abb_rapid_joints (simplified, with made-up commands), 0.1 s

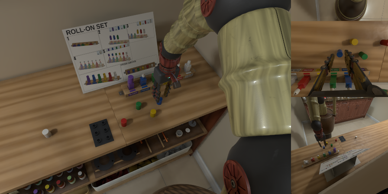R joints -24 21 37 88 1 34 -22, 542 236 68, -1 1 -100, -71 70 1, 38. Torso joints 302. Base. Camera 11 172 796, 55 14 -82, 33 -94 6
MoveAbsJ [-24.4,20.7,37.1,87.7,1.1,34.4,-21.9], v10, fine, tool0;
g_MoveTo 38.4;
Set_torso [301.6];
Set_base [0.0,0.0,0.0];

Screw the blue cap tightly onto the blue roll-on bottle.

MoveAbsJ [-24.6,20.9,37.2,87.7,0.1,34.2,-22.3], v30, fine, tool0;
Set_base [0.1,0.0,0.0];
